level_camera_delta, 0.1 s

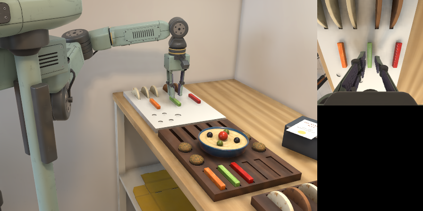R 73 453 1253, 0 100 0, 93 0 37, 24. Base. Camera 517, 1 38 93, 100 -2 0

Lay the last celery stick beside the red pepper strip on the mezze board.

R498508500 B500500500
